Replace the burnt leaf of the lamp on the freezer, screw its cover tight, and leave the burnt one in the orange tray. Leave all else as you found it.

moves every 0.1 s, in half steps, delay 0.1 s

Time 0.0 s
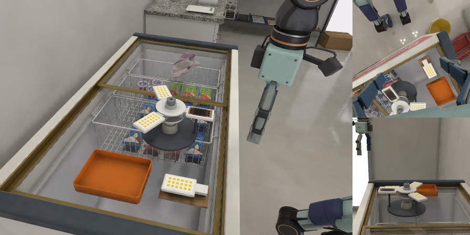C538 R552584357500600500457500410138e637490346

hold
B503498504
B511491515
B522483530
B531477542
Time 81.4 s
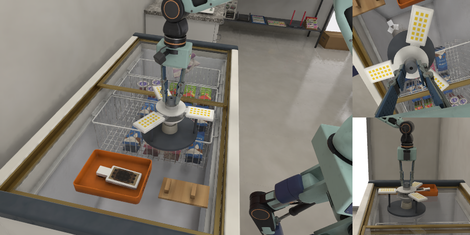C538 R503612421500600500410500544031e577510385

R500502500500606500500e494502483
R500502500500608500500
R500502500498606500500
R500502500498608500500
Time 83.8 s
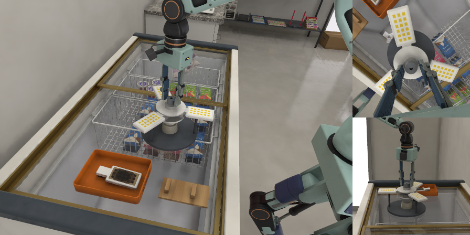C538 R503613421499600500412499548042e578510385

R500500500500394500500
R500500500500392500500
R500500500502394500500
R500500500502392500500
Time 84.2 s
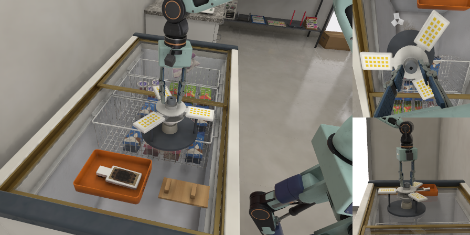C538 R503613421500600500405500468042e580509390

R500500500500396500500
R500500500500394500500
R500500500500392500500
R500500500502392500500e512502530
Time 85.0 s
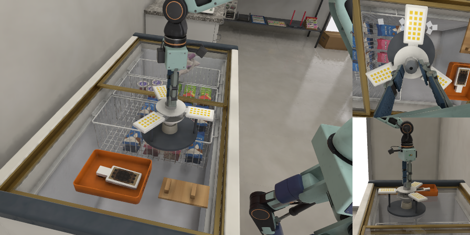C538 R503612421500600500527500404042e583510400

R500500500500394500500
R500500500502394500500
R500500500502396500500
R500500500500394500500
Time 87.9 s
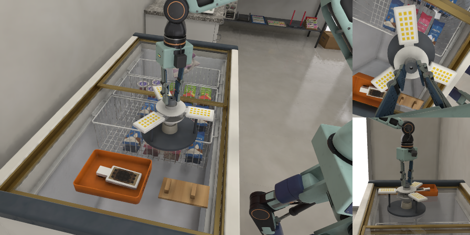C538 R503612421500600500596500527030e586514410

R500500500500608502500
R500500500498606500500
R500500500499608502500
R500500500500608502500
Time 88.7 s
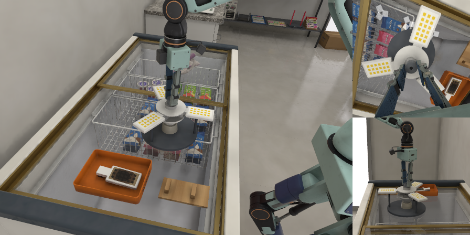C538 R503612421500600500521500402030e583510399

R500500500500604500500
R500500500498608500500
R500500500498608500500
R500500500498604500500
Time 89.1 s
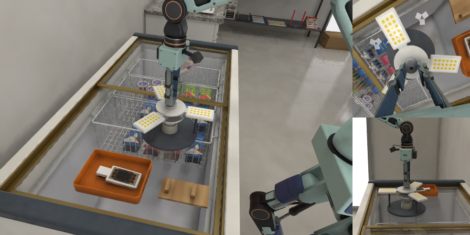C538 R503612421500600500451500413030e582510395

R500500500498606500500
R500500500498608500500
R500500500498606500500
R500500500498606500500
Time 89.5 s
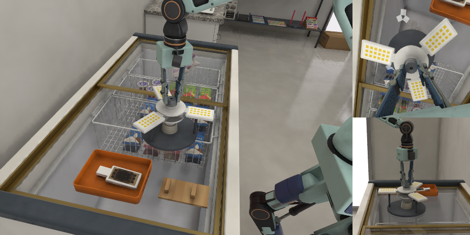C538 R503612421500600500403500475030e579510390

R500500500498606500500
R500500500499606502500
R500500500500606500500
R500500500500608500500
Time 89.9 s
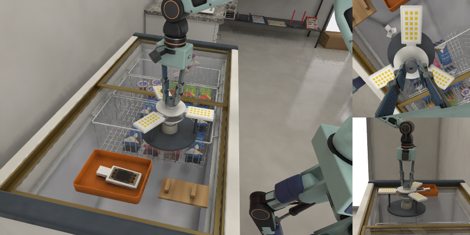C538 R503613421500600500421500561030e577510384

R500502500500608500500
R500502500500608500500
R500502500498608500500
R500502500498606500500
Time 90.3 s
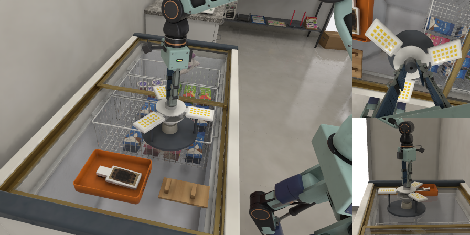C538 R504613421500600500490500600030e575511378

R500502500498600499500
R500502500498560499500
hold
hold
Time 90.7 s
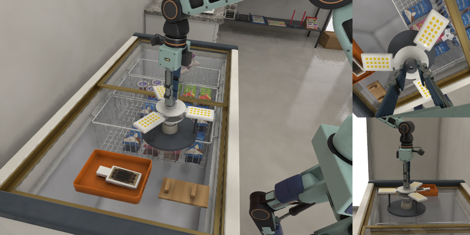C538 R504613421500600501546500589030e573512375

hold
R500502500498500500512
hold
hold
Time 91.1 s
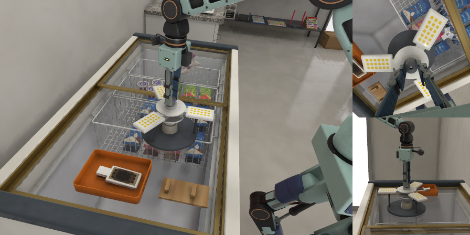C538 R504613421500600500547500589037e573512375

hold
R500498500500476500500
R500498500500432500500
R500500500502402500500
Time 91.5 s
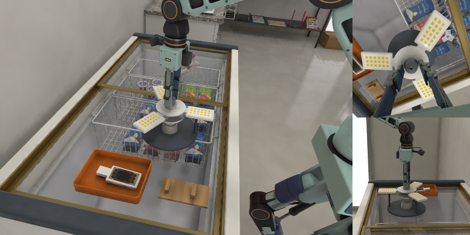C538 R504613421500600500525500597042e574512377

R498500500502394501500
R500500498500394502500
R500500500500392500500
R500500502500394500500
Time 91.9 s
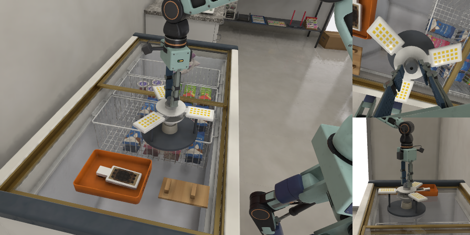C538 R503613421500600500445500584042e576510382

R500500500500396500500
R500498500502394501500
R500498500502396501500
R500500500500392500500
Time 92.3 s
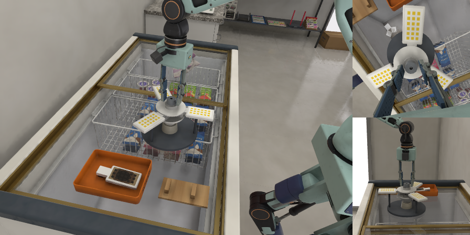C538 R503613421499600500404499529042e578510385

R500502500500394500500
R500500500502392500500
R500498500502392500500
R500500500500396500500
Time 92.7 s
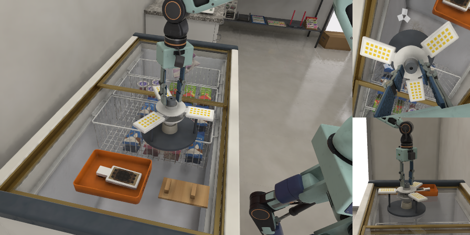C538 R503612421499600500419500442042e580509391

R500502500500392500500
R500500500502394500500
R500500500502396500500
R500500500500394500500
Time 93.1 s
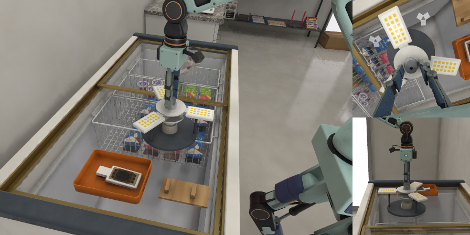C538 R503612421499600500477500403042e581509394

R500500500500394500500e510506530
R500500500502392500500
R500500500502394500500
R500500500500392500500
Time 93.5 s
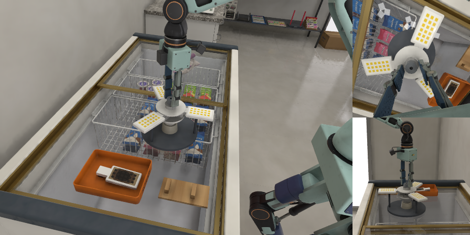C538 R503613421500600500563501422042e584511401

R500500500500394500500
R500500500500394500500
R500502500502392500500
R500502502502394500500
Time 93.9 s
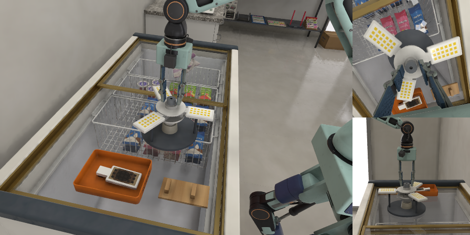C538 R503613421500600500600501493042e585512407

R500500500500396500500
R500500500500394500500
R500500500500392500500e508516533
R500500498500392500500
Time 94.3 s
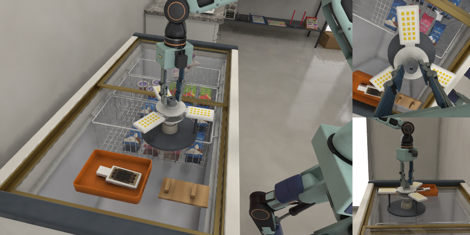C538 R503612421500600500574500567042e587515413

R500500500500394500500
R500500500500418500500
R500500502500462500500
R500500500
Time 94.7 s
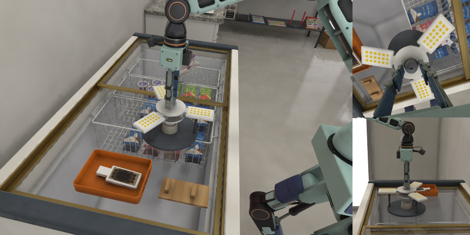C538 R503612421500600500525500597042e588518417

hold
hold
R500500500500500500479
hold
hold
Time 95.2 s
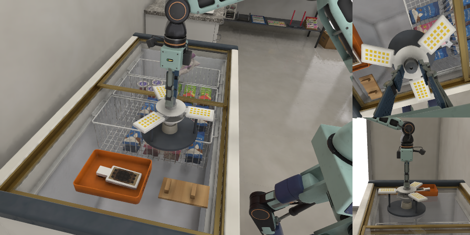C538 R503612421500600500525500597038e588518417

hold
hold
hold
R500500500500526500500
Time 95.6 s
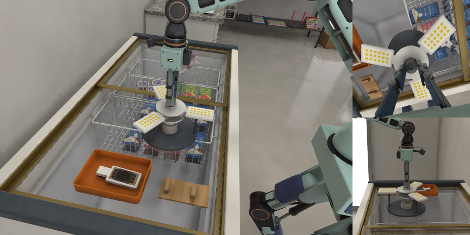C538 R503612421500600500525500597031e588518417

R500500500500568500500
R500500500500598500500
R500500500500604500500
R500500500500604500500
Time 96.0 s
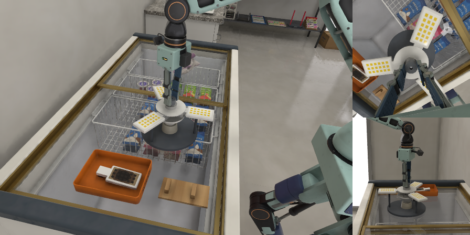C538 R503612421500600500564500577031e587516414

R500500500500608500500
R500500500500608500500
R500500500498606500500
R500500500498604500500
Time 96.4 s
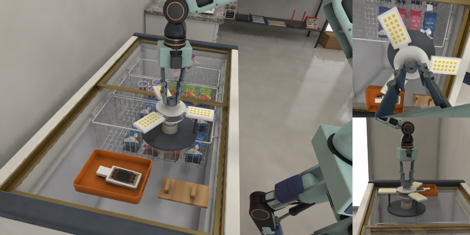C538 R503613421500600500600500496031e585513406

R500500500500608500500
R500500500500606500500
R500500500500606500500
R500500500500604500500
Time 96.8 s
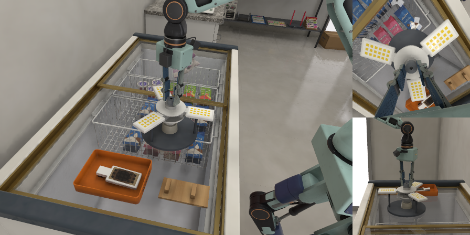C538 R503613421500600500566500425031e583511401

R500500500500608500500e494496483
R500500500500606500500
R500500500498604500500
R500500500498606500500
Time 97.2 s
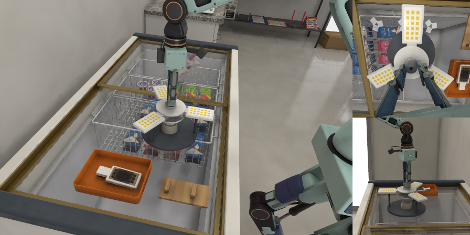C538 R503613421500600500490500400031e582510396

R500500500498606500500
R500500500498608500500
R500500500498606500500
R500500500498606500500
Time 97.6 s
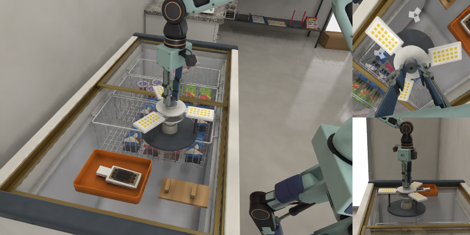C538 R503613421500600501421500439031e580510391

R500500500498606500500
R500500500499608502500
R500500500499608502500
R500500500499606502500
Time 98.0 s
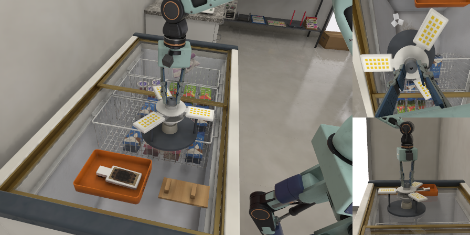C538 R503613421500600500401500515031e577510386

R500500500500606500500
R500500500500608500500
R500502500500608500500
R500502500500606500500
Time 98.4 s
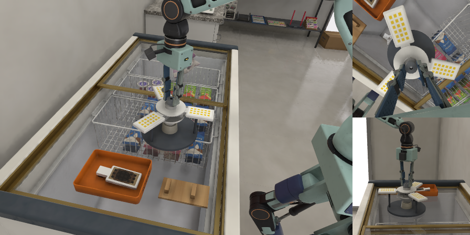C538 R504613421500600500444500583031e575511381

R500502500498604500500
R500502500498606500500
R500502500498606499500
R500502500498582499500
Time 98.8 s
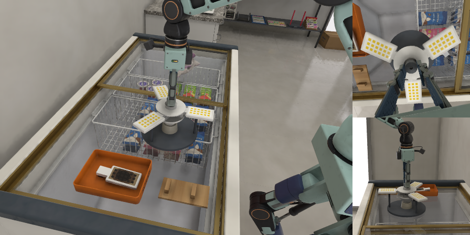C538 R504613421499600501521500598031e573512375

R500502500498538500500
hold
hold
R500502500498498500511
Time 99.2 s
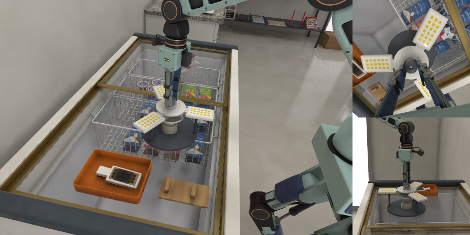C538 R504613421500600501547500588031e573512374

hold
hold
hold
R500498500500494500500
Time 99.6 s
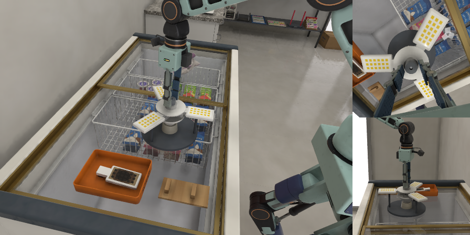C538 R504613421499600500546500589042e572513374

R500500500500456500500
R500500500500414500500
R498498500502396500500
R498498500502394501500
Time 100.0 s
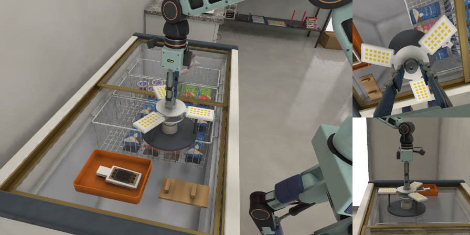C538 R504613421500600500504500600042e574512378

R500500500500396502500
R500500500500392500500
R500500500500394500500
R500500500500394500500
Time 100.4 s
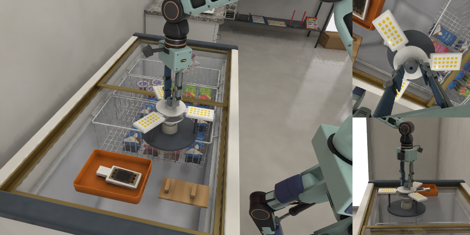C538 R503613421500600500431500572042e576510383

R500500500502392501500
R500500500502392501500
R502500500500392500500
R500500502500396500500
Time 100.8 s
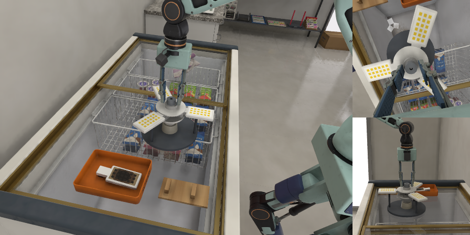C538 R503613421499600500400499498042e579510387

R500500500502396500500
R500500498502396500500
R500500500500396500500
R500500502500394500500
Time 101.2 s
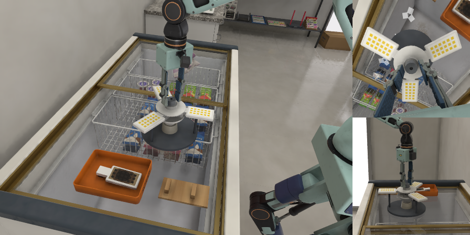C538 R503613421500600500425500433042e580509391

R500500500500394500500
R500500498502394500500
R500500500502394500500
R500500500500394500500
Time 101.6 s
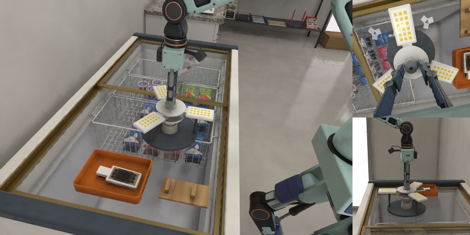C538 R503613421499600500507500400042e582510397

R500500500500394500500
R500500500502394500500
R500500500502394500500
R500500500500392500500e510508532
